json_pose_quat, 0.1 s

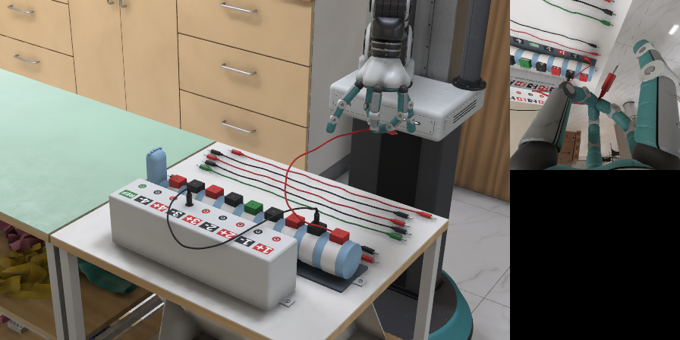R 577 253 289, 21 9 -97, 59 79 20, 0, tips 0 -7 134, 89 -29 145, 5 6 135, -6 5 135, -89 -29 145. Base. Camera 1972 957 1006, -72 -52 -46, -59 81 1
{"arm": {"position": [0.577, 0.253, 0.289], "rotation": [0.085, 0.318, 0.941, 0.077], "gripper": 0.000, "thumb": [0.000, -0.007, 0.134], "index": [0.089, -0.029, 0.145], "middle": [0.005, 0.006, 0.135], "ring": [-0.006, 0.005, 0.135], "little": [-0.089, -0.029, 0.145]}, "base": [0.000, 0.000, 0.000]}

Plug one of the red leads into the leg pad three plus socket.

{"arm": {"position": [0.581, 0.258, 0.342], "rotation": [0.118, 0.236, 0.961, 0.089], "thumb": [0.000, 0.001, 0.128], "middle": [-0.001, 0.000, 0.130], "ring": [0.001, 0.000, 0.129], "little": [-0.090, -0.029, 0.145]}}
